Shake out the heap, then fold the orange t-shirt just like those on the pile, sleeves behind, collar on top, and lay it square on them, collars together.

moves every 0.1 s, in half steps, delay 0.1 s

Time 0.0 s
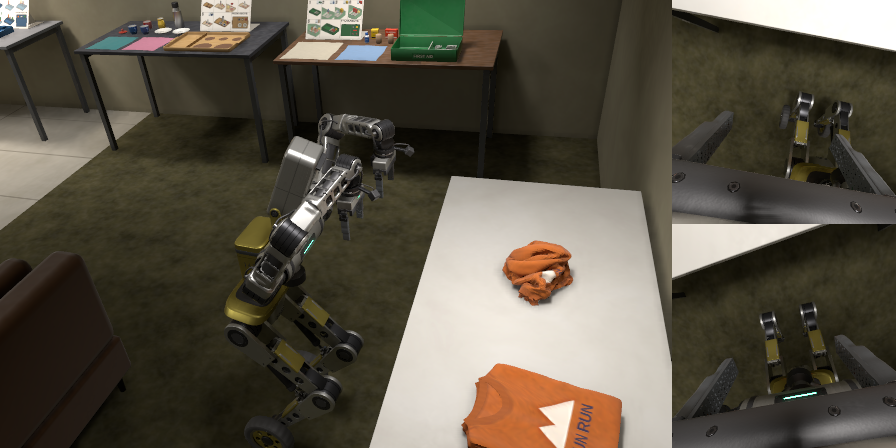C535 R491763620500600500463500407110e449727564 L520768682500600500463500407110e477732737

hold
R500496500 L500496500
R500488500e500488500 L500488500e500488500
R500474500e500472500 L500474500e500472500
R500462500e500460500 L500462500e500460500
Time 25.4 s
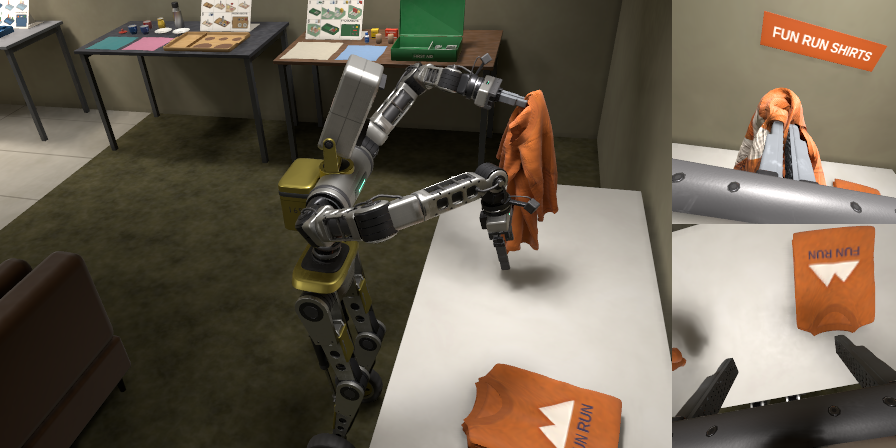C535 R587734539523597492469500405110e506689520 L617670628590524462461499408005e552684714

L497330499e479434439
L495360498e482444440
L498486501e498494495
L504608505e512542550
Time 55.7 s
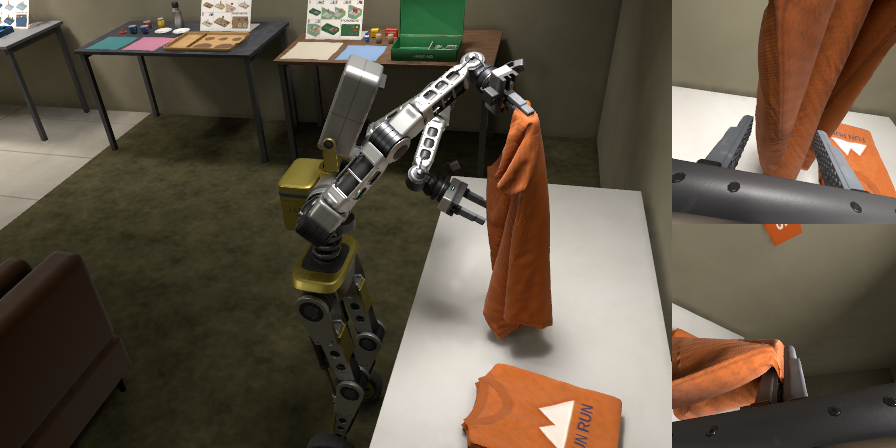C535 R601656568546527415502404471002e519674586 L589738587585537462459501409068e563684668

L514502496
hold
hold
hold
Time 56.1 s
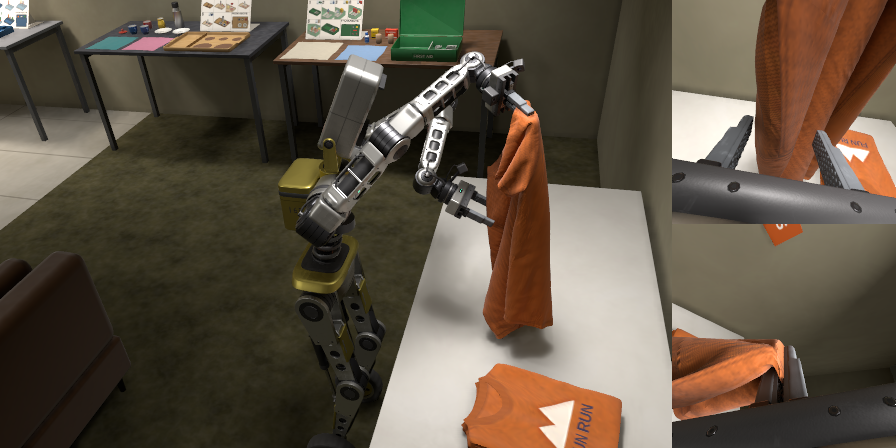C535 R601656568546527415502404471002e519674586 L590738586585536462459501409068e563685668

hold
hold
L497500499
hold
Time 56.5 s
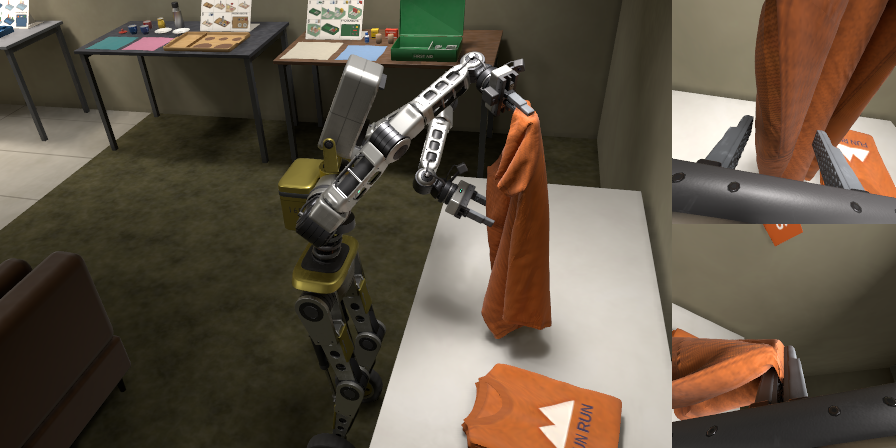C535 R601656568546527415502404471002e519674586 L590738586585536462459501409068e563685668

hold
hold
L500500500500500500460
L500500500499500498460
L500500500499500498460
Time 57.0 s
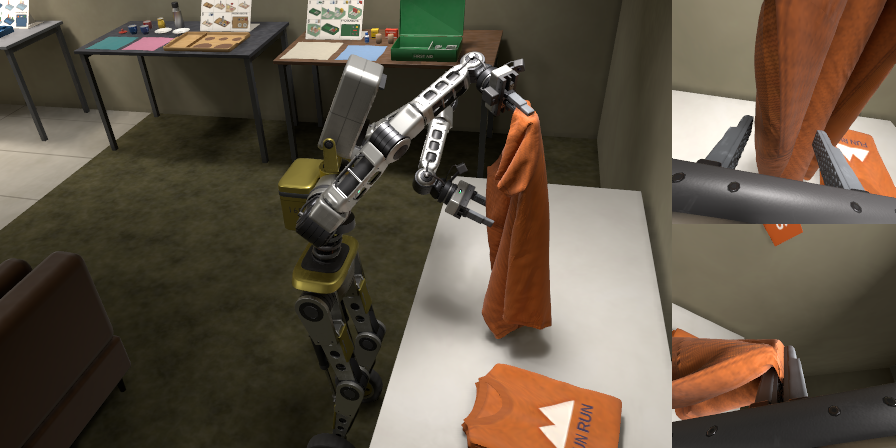C535 R601656568546527415502404471002e519674586 L590738586585536462459500409041e563685668

L498500501500500500472
hold
hold
hold
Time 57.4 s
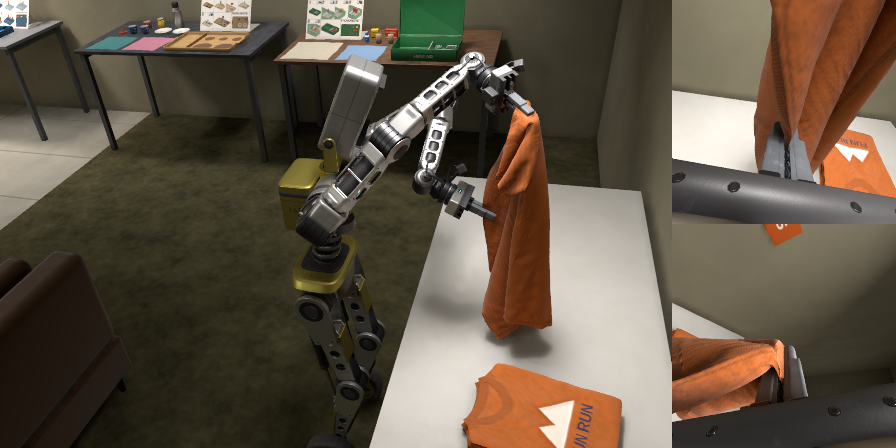C535 R601656568546527415502404471002e519674586 L590738586585536462459500409002e563685668

hold
hold
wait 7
R495500494498494501500 L509480525513504494500
R485502487499486503500 L517460552526510488500
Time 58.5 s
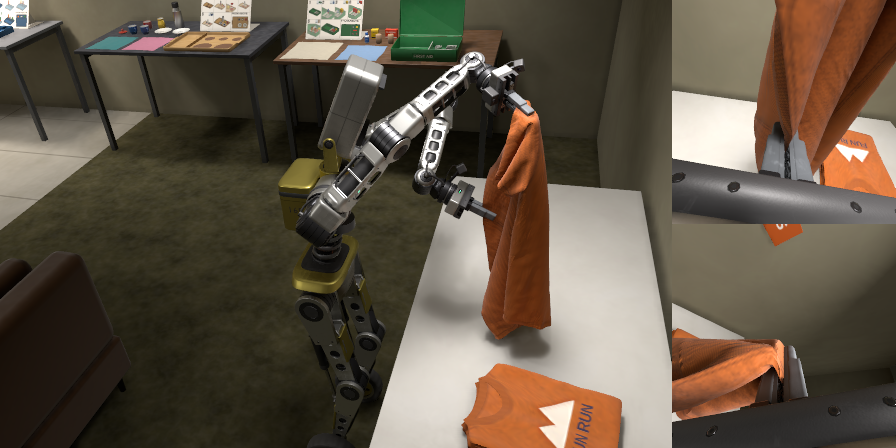C535 R601656568547527416503404471002e518672583 L591737588585536462458504410002e563684670

R477502484501484502500 L517452562532512488500e472458574
R478504486501484502500 L517452562534510487500e466460570
R482506484499484503500 L521452561533510485500e466468570
R482504484499484503500 L521454561531510486500e464476571
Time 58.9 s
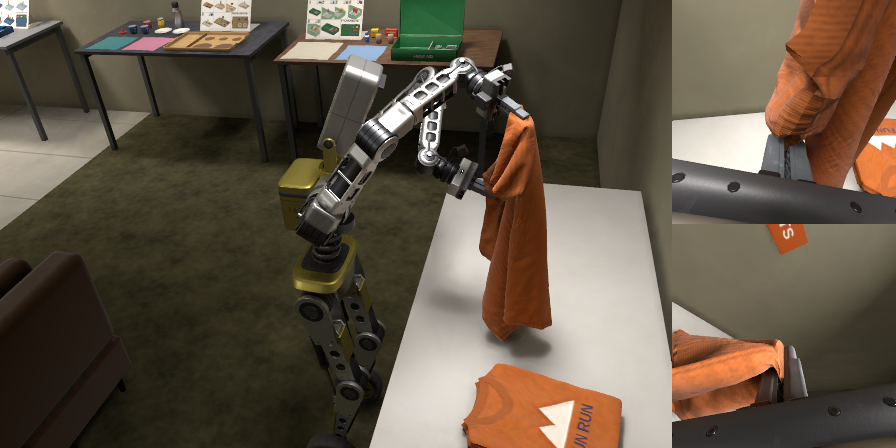C535 R597657564556527422508404472002e508664569 L595726601586536463452530418002e556676687

R481504487499482503500 L519452562531510486500e462480572
R480504485501484502500 L518452560534510487500e464488571
R480504485502484504500 L518452560534510487500e476506572
R483504486500484504500 L519452557531510486500e487524574
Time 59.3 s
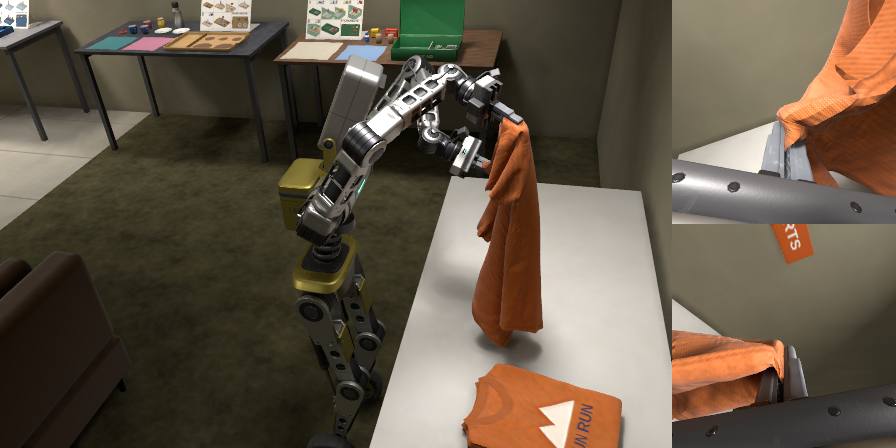C535 R592658561565529430514405474002e501661558 L599716615586536465450553431002e549674703

R483504488497484503500 L517444547531512486500e487524563
R483502488499482503500 L514434535531512486500e487518548
R483502486499482503500 L511430530529510487500e486512537
R483502486499482503500 L513432529529510487500e485508531
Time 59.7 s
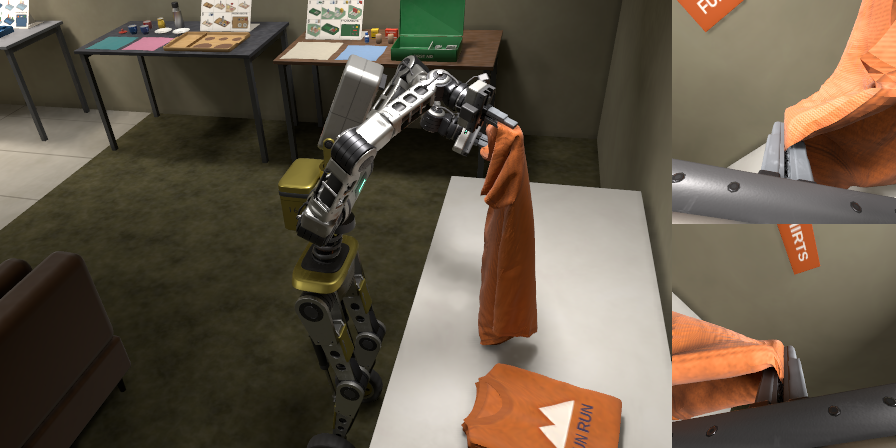C535 R589658558573529439519405477002e494661548 L602703623587536466451571449002e547678714

R484504490497482503500e480512452 L513430529528512485500e488510527
R482502490497482503500e486516449 L511430530528512485500e489510525
R483502488497484503500 L511432530529512487500
R483502488499484503500 L512430526529512487500e490502511
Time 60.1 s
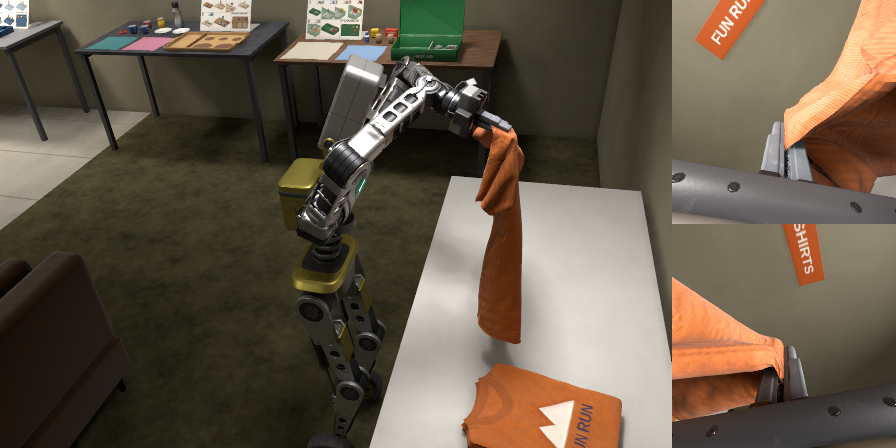C535 R585659556580530448524405481002e490663538 L605688630587534465455584470003e544680719

R484504490499482503500 L506430519529508487500e497498499
R487504491499480503500 L504432509529506487500
R490504492499480503500 L503432501528506485500
R490504492498482501500 L501430502528506485500e504484479
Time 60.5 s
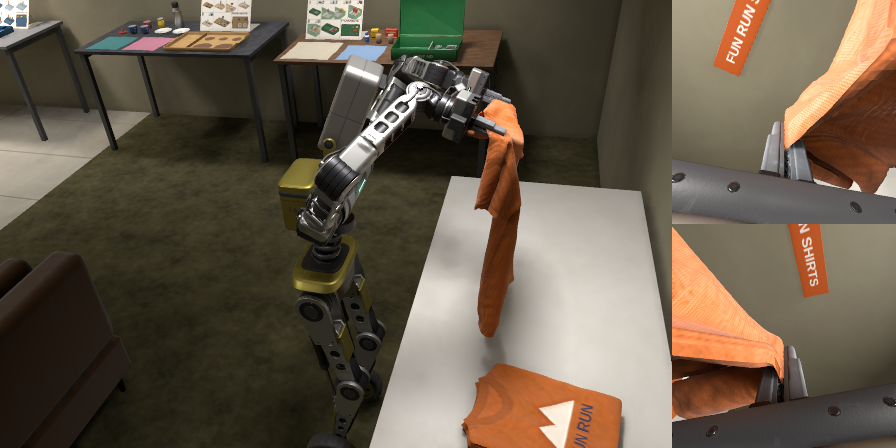C535 R582660554586531460528405485002e485667530 L606673632589533467462592491003e543678717

R490504492498482501500 L500430504528506485500
R490504493499482503500 L502436504527504488500
R494502496499488503500 L501460502517502490500
L500486500
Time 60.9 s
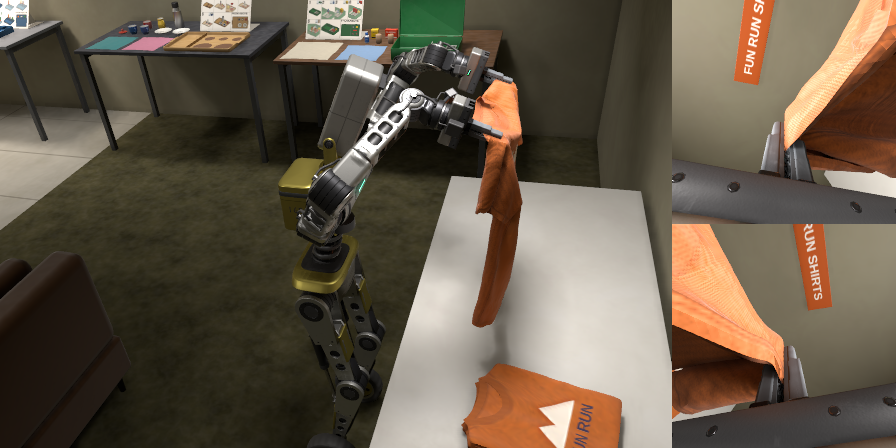C535 R580661552590532470530405490002e482671524 L606660633590531470470595510003e543674713

hold
hold
R499500498
hold
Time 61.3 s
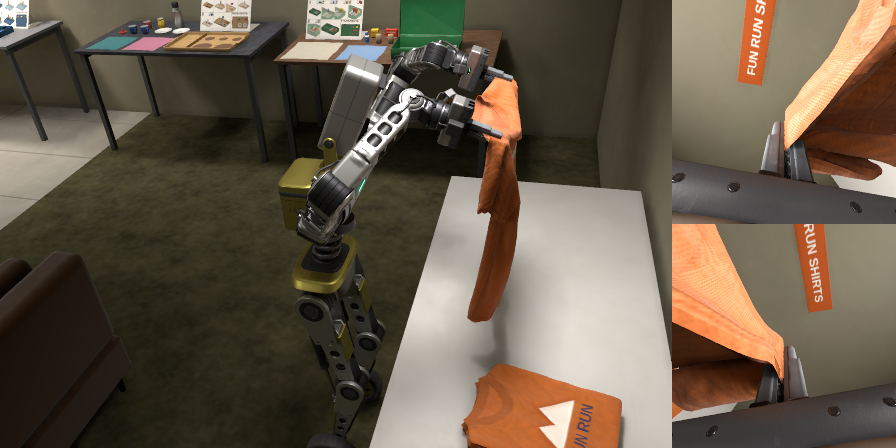C535 R580661553590532470530405490002e482671524 L606660633591531470471595510003e543674713

R499500498 L498500501501502502500
R497500499
L500498500500500500500
hold
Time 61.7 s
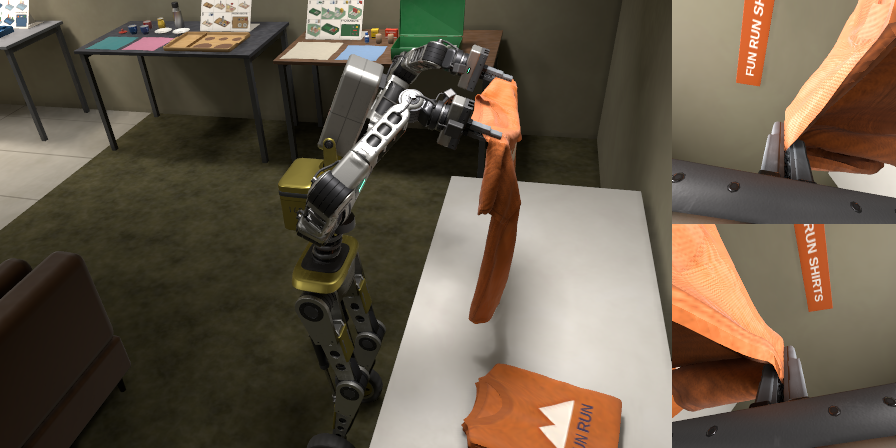C535 R580661552590532470530405490002e482671523 L606660633590531470470595510003e543674713

L500500500
hold
R500500500
hold
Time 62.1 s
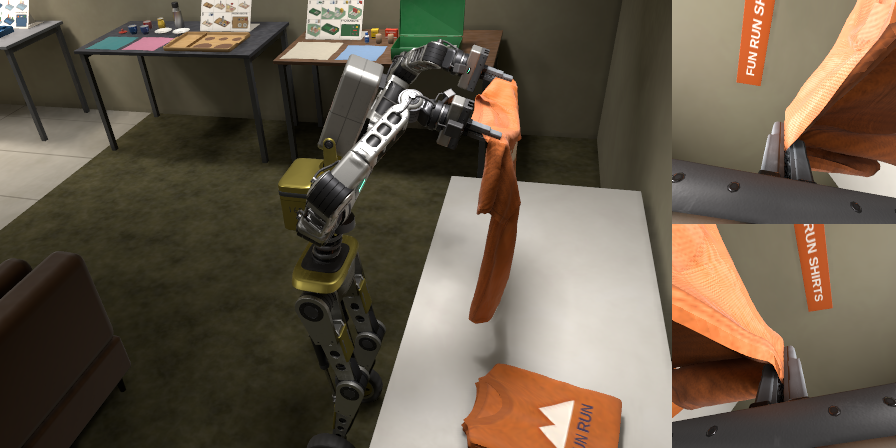C535 R580661552590532470530405490002e482671523 L606660633590531470470595510003e543674713

hold
hold
hold
hold
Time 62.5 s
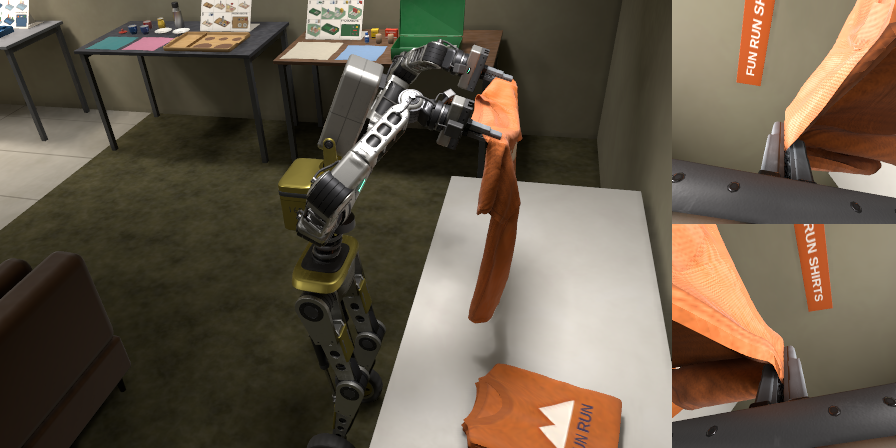C535 R580661552590532470530405490002e482671523 L606660633590531470470595510003e543674713

R500500500
hold
hold
hold
hold
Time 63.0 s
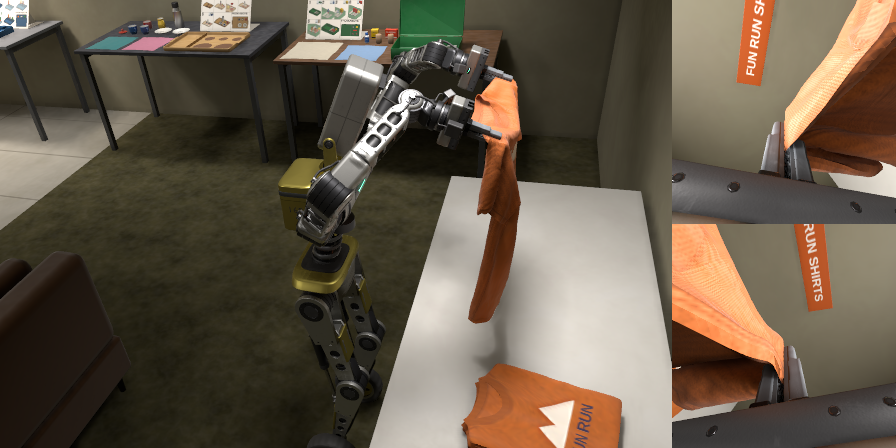C535 R580661552590532470530405490002e482671523 L606660633590531470470595510003e543674713

hold
hold
hold
hold
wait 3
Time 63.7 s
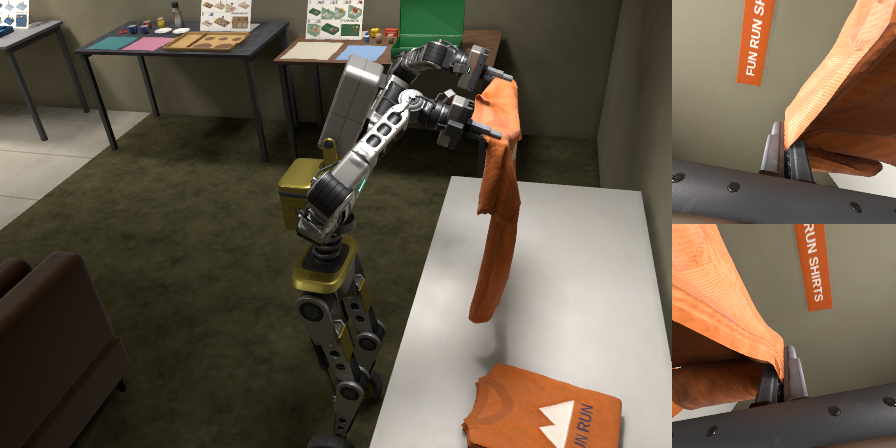C535 R580661552590532470530405490002e482671523 L606660633590531470470595510003e543674713

hold
hold
R445462518e494504496 L445460518e494500505
R398428533e488500499 L398428533e493498503
R416442527e492496501 L416442527e496496500
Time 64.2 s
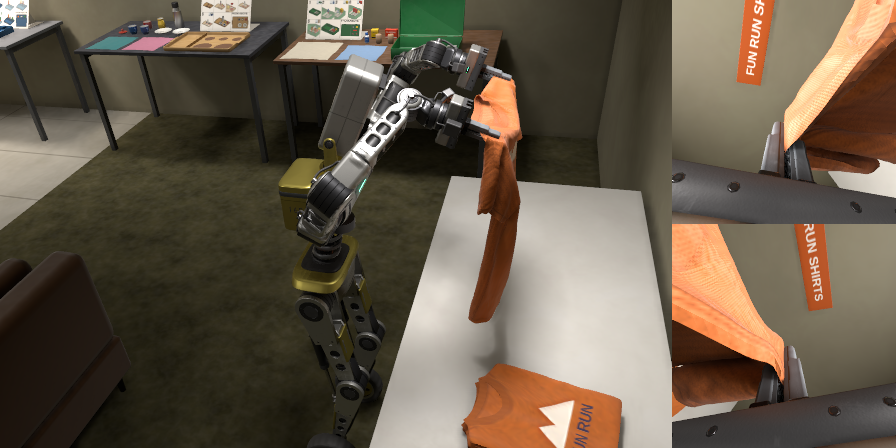C535 R573656554590532470530405490002e480671523 L599655635590531470470595510003e542674714

R479486507e506502499 L479486507e509502496
R567542478e535522486 L567544478e534522489
R626582458e557538481 L628584457e555538482
R647598451e565544484 L647598451e561542475
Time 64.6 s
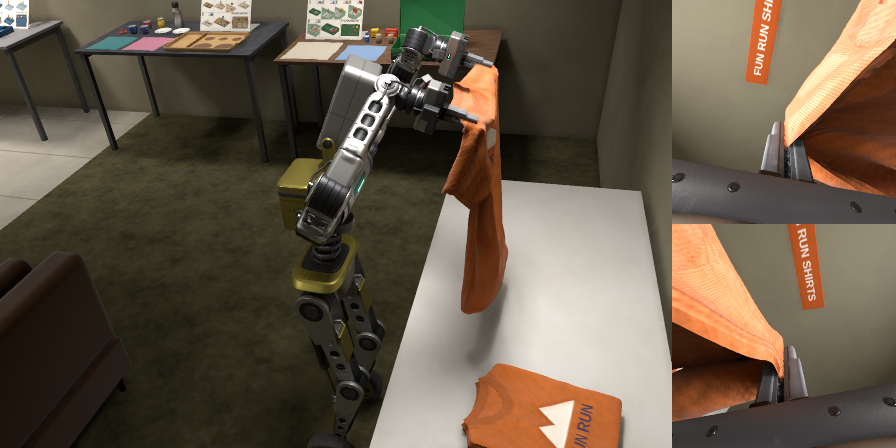C535 R574656554590532470530405490002e487675521 L600656635590531470470595510003e548678712

R603568465 L603568466
hold
R427450524 L429450523
R327382559e422450516 L326382557e430450530
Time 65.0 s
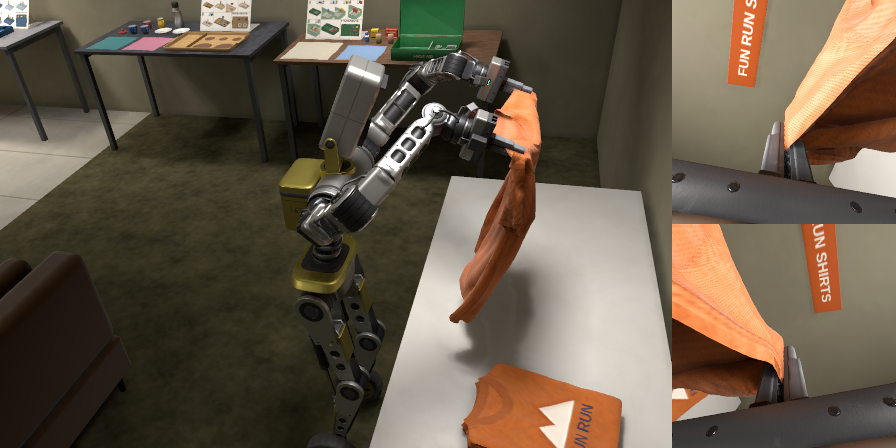C535 R591668548590533470531405490002e491678520 L617667630590532470470595510003e552681710

R332390556e428452521 L331390554e432452524
R419452526e468478512 L419452526
R573544476e525516491 L573544476
R689618437e577548481 L688618439
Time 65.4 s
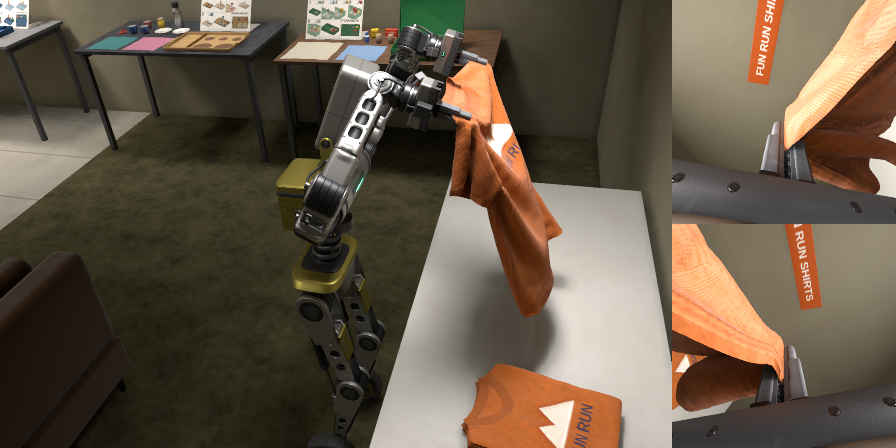C535 R565650557590531470529405490002e484673522 L591650638590530470472595509003e545676713

R670614445e574548484 L670614445
R573554476 L574554475
R467482510 L469482510
R412444529 L409444528
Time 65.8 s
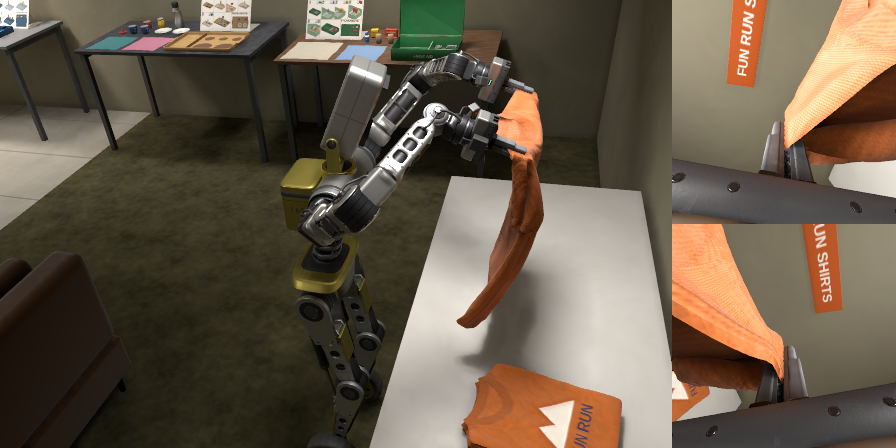C535 R592668548590532470531405490002e492678520 L618668629590532470470595510003e553681710

R427456524 L426454525
R471482509 L472484511
L502500499
hold
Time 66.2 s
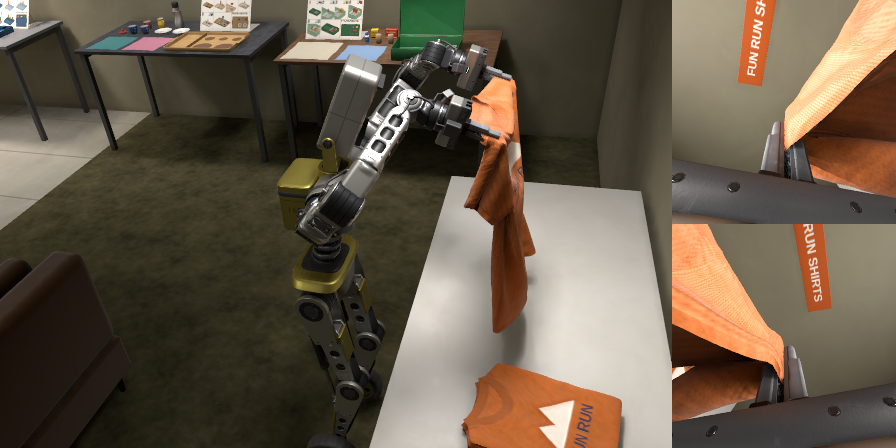C535 R580660552590532470530405490002e488676520 L606660633590531470471595510003e549679712

hold
hold
R501500502
R502500504
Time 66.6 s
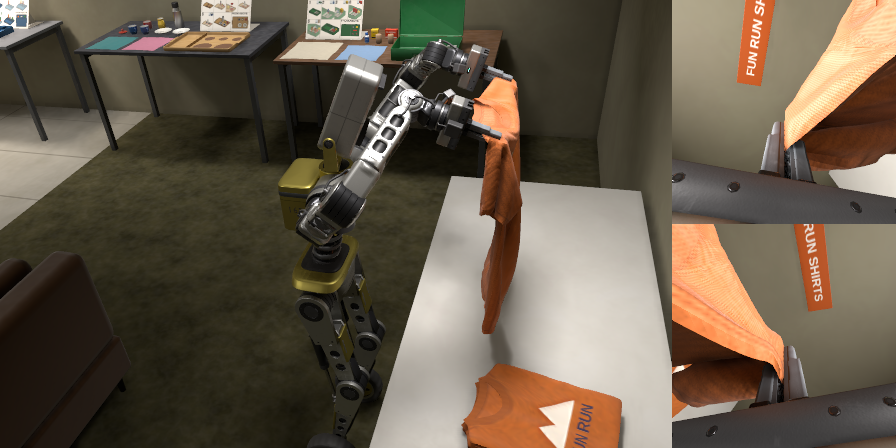C535 R580661552590532470530405490002e488676520 L606660633590531470470595510003e549679712

hold
hold
hold
hold
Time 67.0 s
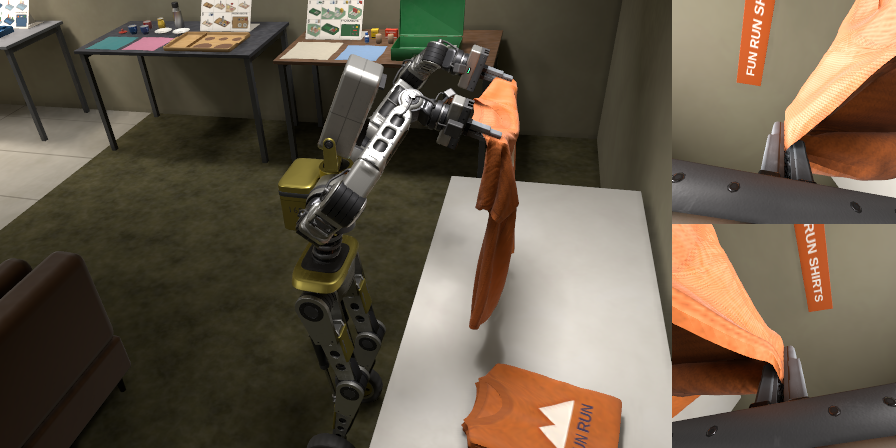C535 R580661553590532470530405490002e488676521 L606660633590531470470595510003e549679712

hold
hold
hold
B500500506
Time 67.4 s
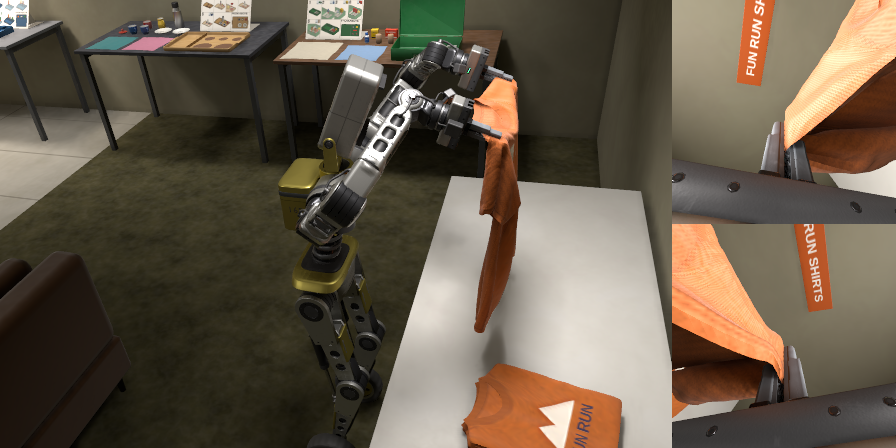C535 R580661553590532470530405490002e488676521 L606660633590531470470595510003e549679712

B501500520
R501500502 L499500503 B502500538
B504500552
R502500504 L500500504 B505500561
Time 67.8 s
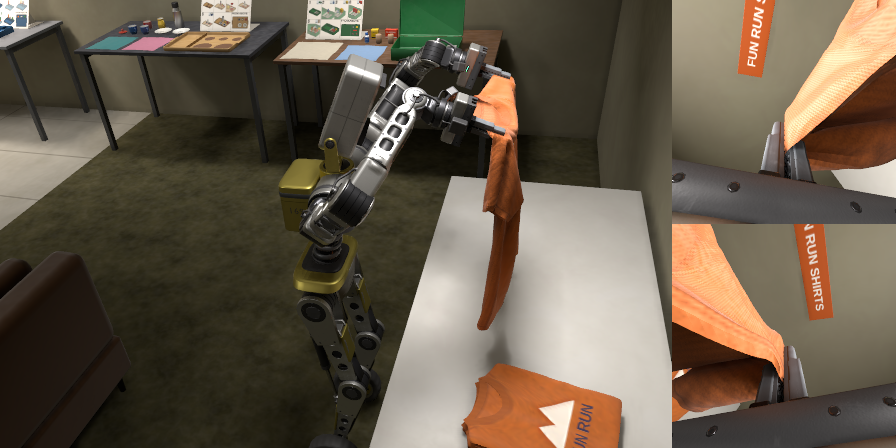C535 R586661561592532477531405492002e500676523 L606660643592531477470595508003e541679719

R501500502 L501500502 B505500564
B504501561
B503501552
B502500539
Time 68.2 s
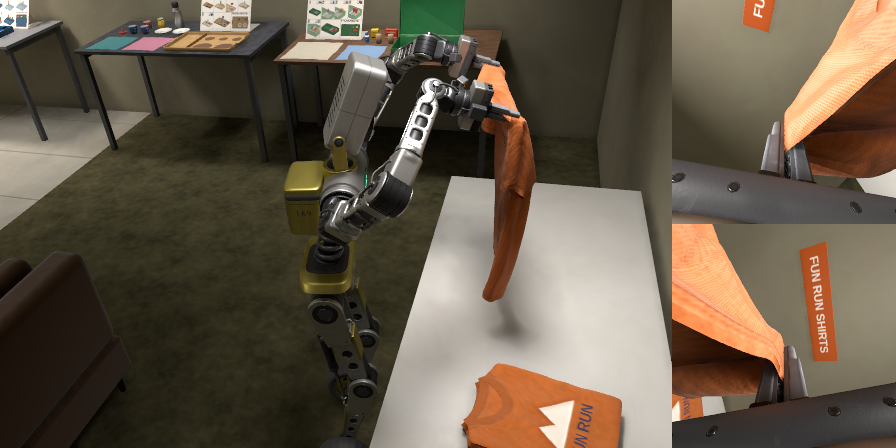C535 R599661583595532495532405498002e520676529 L603660668595531494469595502003e526679730

B501500521
B501500506
R498500495 L500500496 B500500501
B500500502
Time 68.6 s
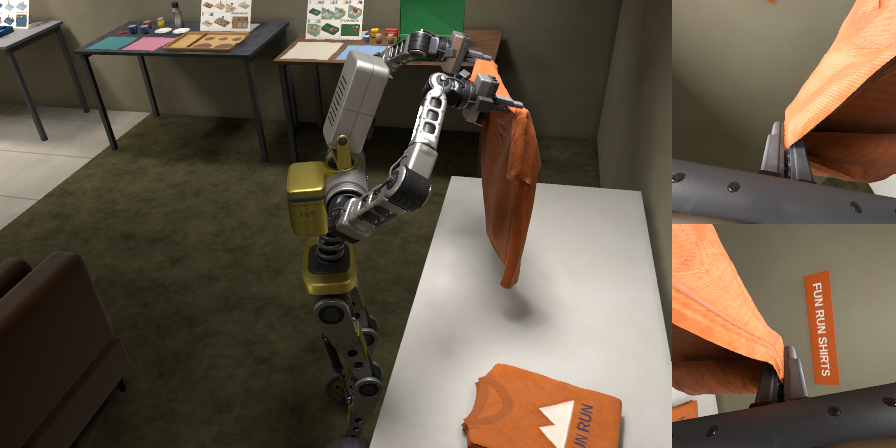C535 R602661590595532500532405500002e525676531 L601660675595531500469595500003e522679731

B500500504
R501498502 B501500506
B501500508
B501500509
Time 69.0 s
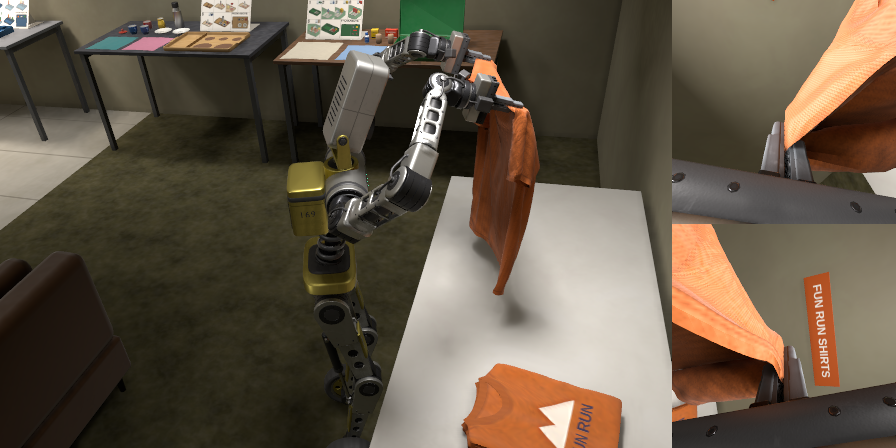C535 R602660592595532501532405500002e526676532 L601660676595531501469595500003e521679732

B501500510
B501500511
B501500513
B501500514
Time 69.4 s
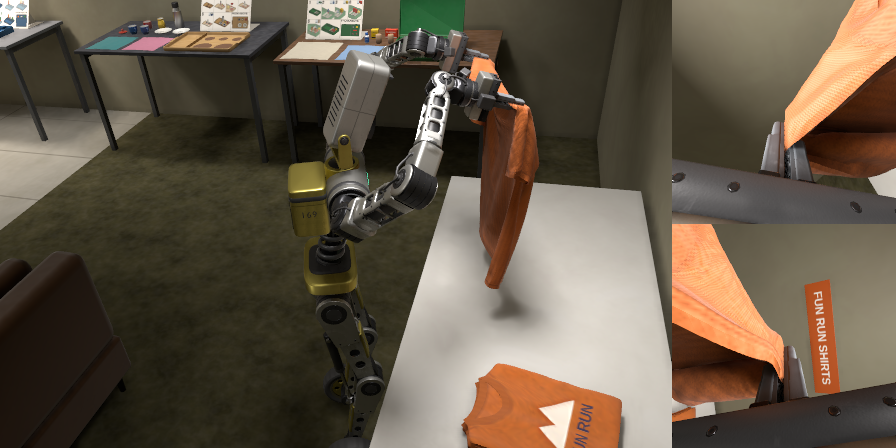C535 R604660596595532504532405501002e530676533 L599660680595531504469595499003e518679734

B501500515
B501500515
B501500516
B501500516
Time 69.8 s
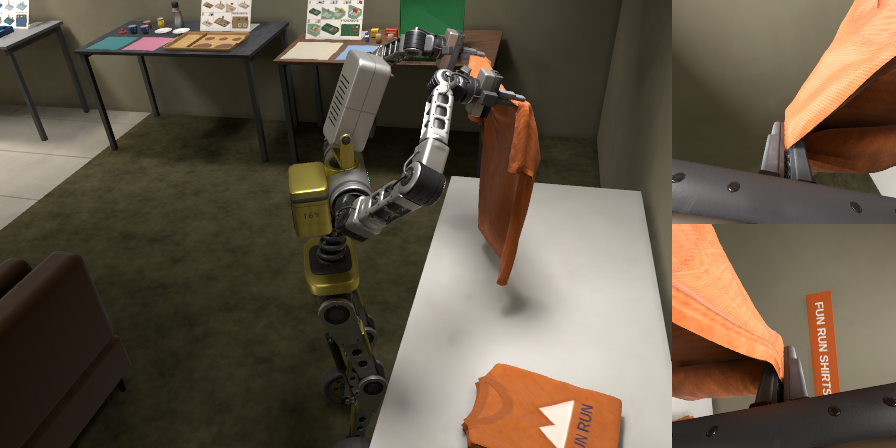C535 R606660602594532509532405503002e535676536 L597660686595531509469595497003e513679735

B501500517
B501500518
B501500518
B501500517
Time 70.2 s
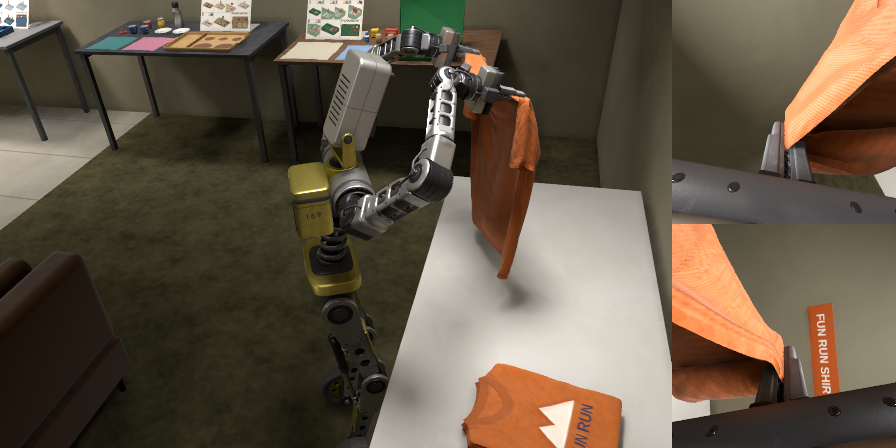C535 R607660608594532514532405505002e540676539 L595660692594531514469595496003e508679737

B501500517
B501500518
B501500517
B502500516
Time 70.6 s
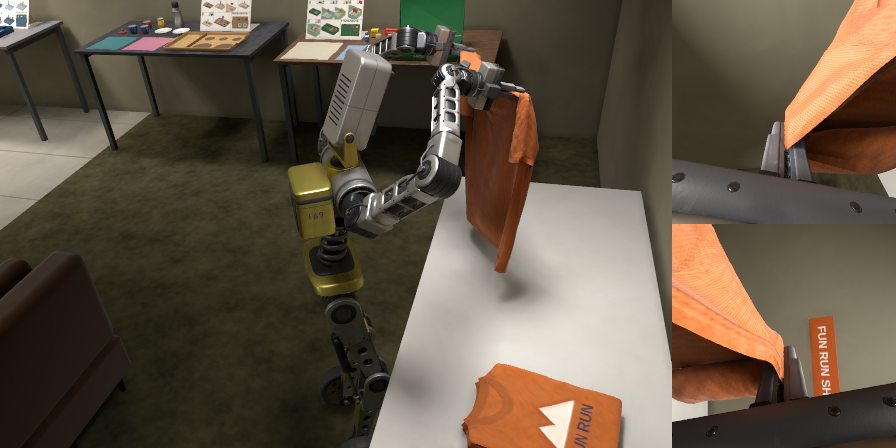C535 R609660615593532519531405506002e545676543 L591660699593531519469595494003e503679739

B502500516
B501500516
B501500515
B501500513
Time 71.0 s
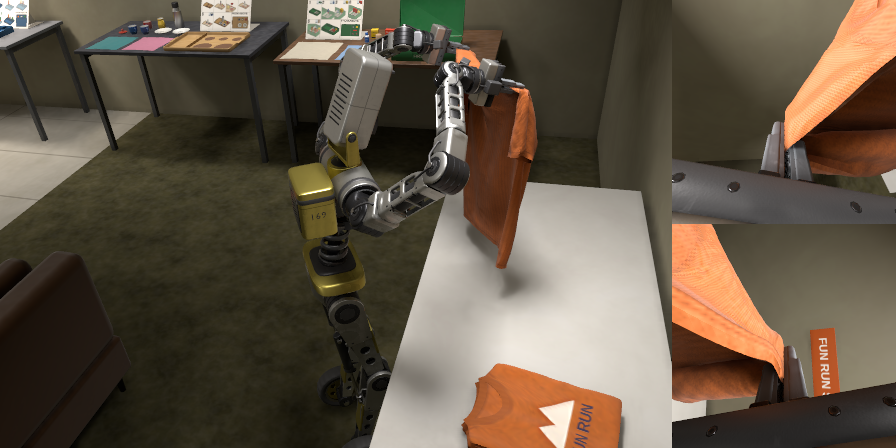C535 R610661622592532523531405508002e550676546 L589660704592531523470595493003e498679740

B501500512
B500500511
B500500510
B501500508
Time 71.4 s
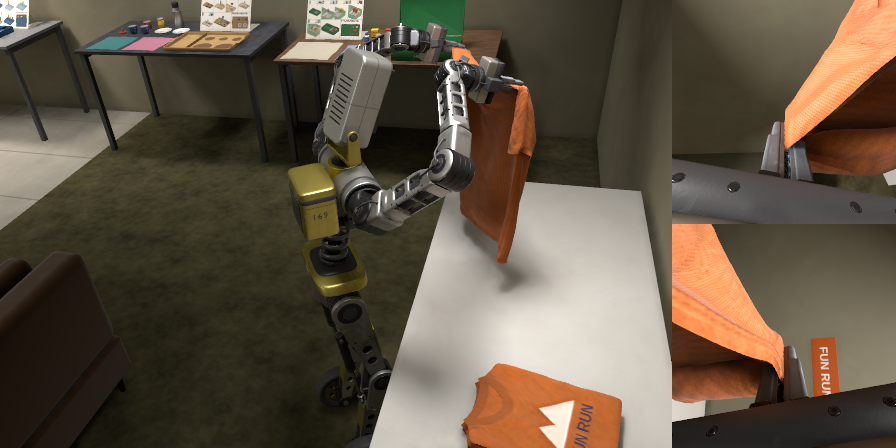C535 R610661627591532526531405509002e553676549 L586660708591531526470595492003e495679741

B501500507
B500500506
B500500504
B500500503
